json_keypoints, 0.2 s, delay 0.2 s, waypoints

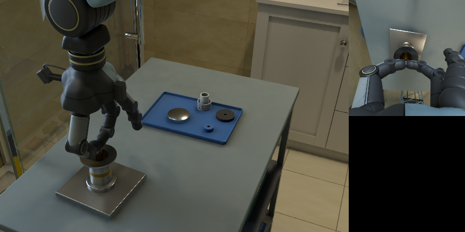R 752 261 954, 0 0 -100, 16 -99 0, 0, tips 0 -14 157, 30 99 174, 0 8 159, -30 98 174. Camera 290 726 1462, 44 -70 -57, -85 -53 0
{"arm": {"points": [751.2, 260.8, 1074.0, 750.1, 270.4, 954.0, 753.3, 250.7, 954.0], "thumb": [0.0, -13.9, 157.1], "index": [30.3, 99.4, 174.0], "middle": [0.0, 7.7, 158.7], "ring": [-30.3, 98.3, 174.4]}}

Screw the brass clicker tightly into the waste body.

{"arm": {"points": [752.7, 262.4, 1073.8, 759.0, 269.7, 953.8, 747.2, 253.6, 953.9], "thumb": [0.0, 1.3, 147.1], "index": [30.3, 95.7, 175.4], "middle": [0.0, -16.1, 140.7], "ring": [-30.3, 95.1, 175.5]}}
